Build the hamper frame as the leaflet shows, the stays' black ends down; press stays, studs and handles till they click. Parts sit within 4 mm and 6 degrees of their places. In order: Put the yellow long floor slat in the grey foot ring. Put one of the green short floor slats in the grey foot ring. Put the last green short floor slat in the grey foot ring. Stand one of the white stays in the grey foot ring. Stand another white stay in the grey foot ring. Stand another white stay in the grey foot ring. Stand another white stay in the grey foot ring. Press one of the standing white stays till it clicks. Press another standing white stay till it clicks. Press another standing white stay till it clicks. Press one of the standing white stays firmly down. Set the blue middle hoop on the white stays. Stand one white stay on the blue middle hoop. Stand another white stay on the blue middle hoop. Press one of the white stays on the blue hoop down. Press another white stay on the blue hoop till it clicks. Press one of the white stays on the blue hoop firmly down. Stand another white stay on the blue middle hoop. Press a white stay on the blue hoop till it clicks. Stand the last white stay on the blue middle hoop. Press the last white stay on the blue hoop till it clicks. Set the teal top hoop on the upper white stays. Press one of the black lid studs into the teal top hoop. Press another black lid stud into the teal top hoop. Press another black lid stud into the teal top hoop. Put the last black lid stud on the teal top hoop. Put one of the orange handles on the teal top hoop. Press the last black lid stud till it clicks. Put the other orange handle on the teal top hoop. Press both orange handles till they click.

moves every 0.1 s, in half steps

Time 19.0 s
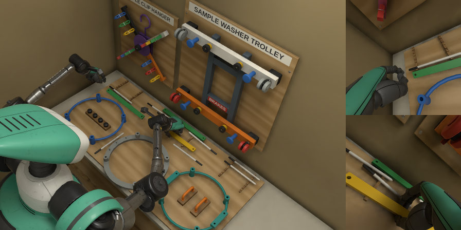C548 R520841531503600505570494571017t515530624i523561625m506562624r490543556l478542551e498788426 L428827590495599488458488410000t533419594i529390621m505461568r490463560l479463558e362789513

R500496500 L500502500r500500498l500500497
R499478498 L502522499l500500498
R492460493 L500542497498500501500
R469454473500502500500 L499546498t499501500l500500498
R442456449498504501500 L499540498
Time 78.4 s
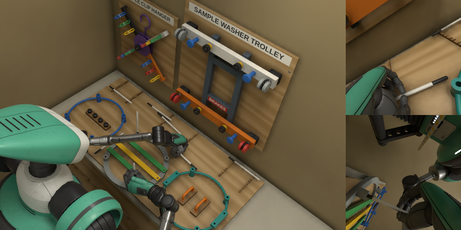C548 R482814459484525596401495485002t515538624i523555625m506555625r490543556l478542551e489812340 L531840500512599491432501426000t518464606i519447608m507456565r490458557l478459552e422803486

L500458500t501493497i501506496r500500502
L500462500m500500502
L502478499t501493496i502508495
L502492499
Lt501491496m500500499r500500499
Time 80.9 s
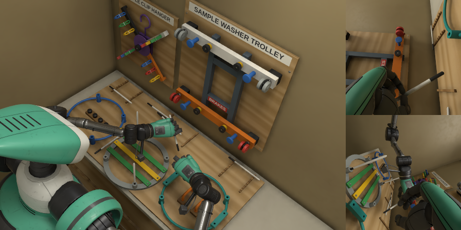C548 R529793455509577563432459560017t515531624i523562625m506563625r490540566l479539559e515783336 L522808509545553572411536529000t518464607i519447608m507455563r490457556l478458551e398794510

R564416549483544536500 L489488476547524501500
R554410549486542537500 L486488460547524504500
R543402542490540539500 L483488440545522505500e491488512
R533404532494538541500 L480494429541518506500e499490508
R523422520495530532500 L484510444527512505500
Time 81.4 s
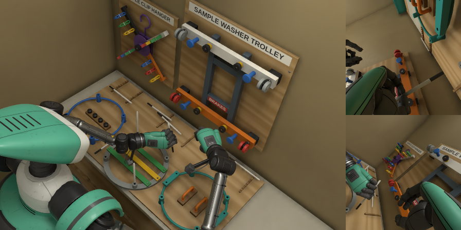C548 R543769466499586550476451584017t515531624i523562625m506563625r490540566l479539559e525776352 L518804497560522577420514558000t518464607i519447608m507455563r490457556l478458551e394792512

R515444509494520522500 L491520466512506503500t501493496i502507496
R505472503497510512500 L496516485t501492496
R501492502
Lt500494497i499506496
L500500500
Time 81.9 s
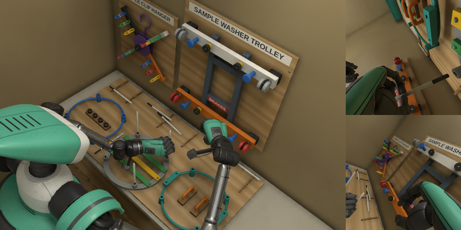C548 R545762467494587548490451587017t515531624i523562625m506563625r490540566l479539559e527774356 L517807492562518577421510561000t518464607i520447608m507455563r490457556l478458551e394793511

Lt501494497i500506496
hold
L500502500501500504500
L499506498505500513500
L499508498506500518500
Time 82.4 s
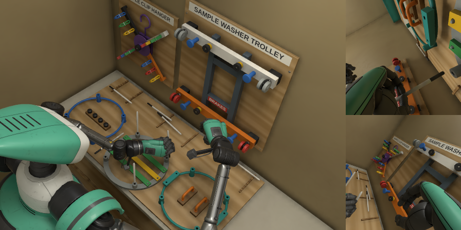C548 R545762467494587549490451587017t515531624i523562625m506563625r490540566l479539559e527774356 L517808492561520577421505561000t518464607i519447608m507455563r490457556l478458551e395792512

L497508500506500518500
L497506500505500513500
L499502498
L499500498500500503500
hold
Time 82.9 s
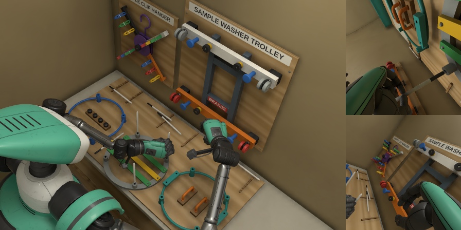C548 R545762467494587549489451587017t515531624i523562625m506563625r490540566l479539559e527774356 L516809492558523578421495561000t518464607i519447608m507455563r490457556l478458551e397789513

L500498500
hold
L500502500500500497500
L500508500502500496500
L500514500502500496500
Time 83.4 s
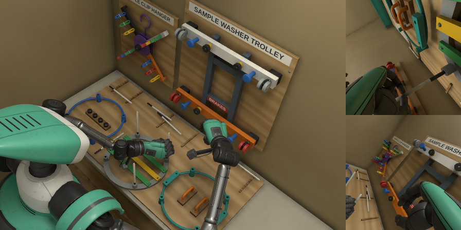C548 R545762467494587549489451587017t515531624i523562625m506563625r490540566l479539559e527774356 L517810492559521578421496561000t518464607i519447608m507455563r490457556l478458551e396790513

L500516500
L500512500
L500506500
hold
hold
hold
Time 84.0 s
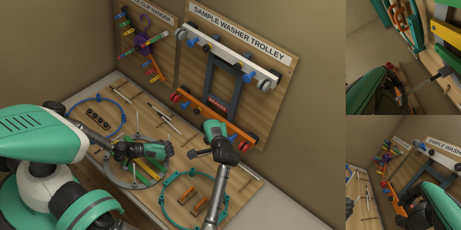C548 R545762467494587549489451587017t515531624i523562625m506563625r490540566l479539559e527774356 L517813492559521578421496561000t518464607i519447608m507455563r490457556l478458551e396792512

L499506498
L499512498
L499516498502500499500
L497514500
L497508500
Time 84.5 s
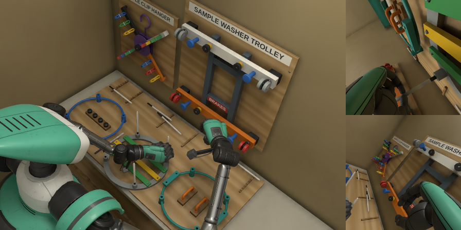C548 R545762467494587549489451587017t515531624i523562625m506563625r490540566l479539559e527774356 L516816492559520578421496561000t518464607i519447608m507455563r490457556l478458551e395794511

hold
L500502500t501493497i501507496
Lt501492496i501508495
Lt501493497i501507496
Lt501498499i501502499
Lt500501500i500499500
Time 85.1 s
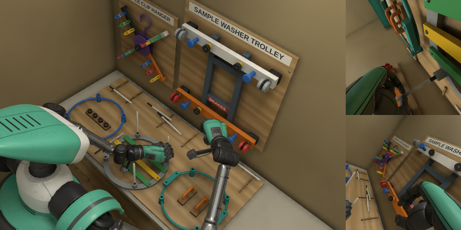C548 R545762467494587549489451587017t515531624i523562625m506563625r490540566l479539559e527774356 L516816492559520578421496561000t518464607i519447608m507455563r490457556l478458551e395794511

Lt500502500
R500498500 Lt500502500i500498500
Lt500503500i500497500
Lt500506500i499491499m500501505r500501502l501502502
Lt500504500m500502507r500502506l500501503
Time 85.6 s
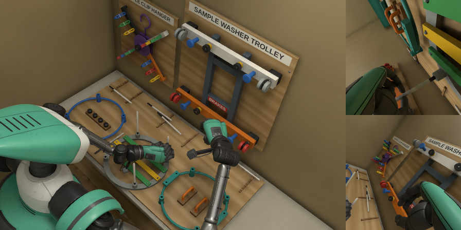C548 R545762467494587549489451587017t515531624i523562625m506563625r490540566l479539559e527774356 L516816492559520578421496561004t518468607i519442608m507456564r490458557l478459552e395794511

Lt500501500m499501509r500501504l501502506
Lm499500506
Lm500499504r500500502l500500503
Ll500500502
L498500497r500500502
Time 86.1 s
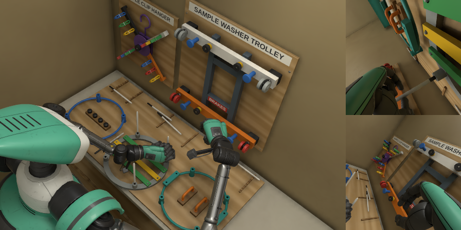C548 R545762467494587549489451587017t515531624i523562625m506563625r490540566l479539559e527774356 L516816492559520578421496561007t518469607i518436608m507457573r490459562l478460558e395794511

L490496487m500500501r500500502
L481490476497500500500r500500502l501500501
L478476479490504497500r500500502
L477458487481508495500e474478518
L480434498465508492500r500501501e470466526
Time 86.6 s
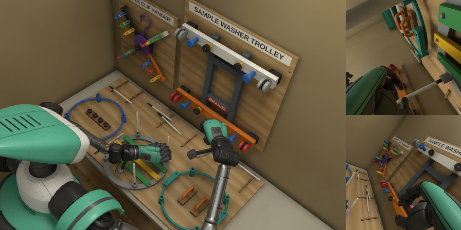C548 R545762467494587549489451587017t515531624i523562625m506563625r490540566l479539559e527774356 L512811488562525575423503563007t518469607i518436608m507457574r490459565l479461559e392792512

L486414501453504491500r500501501e477464526
L495414497449490497500e505472513
L503424495453474501500e538484500
L513448500462460507500
L520478512473452508500
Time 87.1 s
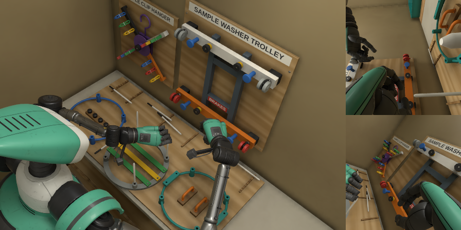C548 R545762467494587549489451587017t515531624i523562625m506563625r490540566l479539559e527774356 L511792488551554567414528543007t518469607i518436608m507457574r490460566l479461559e397786515

L524500534486446508500
L525518551493444508500
L522526554497456505500
L514524547498472501500
L505514529500486500500
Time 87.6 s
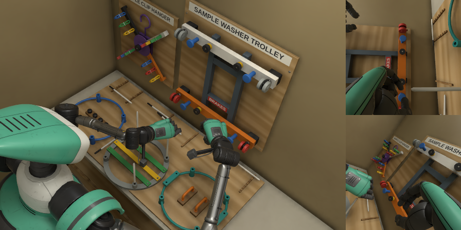C548 R545762467494587548490451587017t515531624i523562625m506563625r490540566l479539559e527774356 L516796500518562576403526502007t518469607i518436608m507457574r490460566l479461559e412789507

hold
L500500500
L502500499
Li500500501
Lt500503504i499496506m499500504
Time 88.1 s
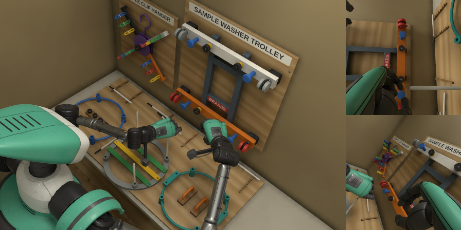C548 R545762467494587549490451587017t515531624i523562625m506563625r490540566l479539559e527774356 L516797501517562577403526500008t518469607i518436608m507457574r490460566l479461559e412789507

Lt500514514i499484515m499497521
Lt501529517i500470516m498475542
Lt499534512i503468510m499450545
Lt499528503i505479502m500450528
Lt497515499i506488498m502464507
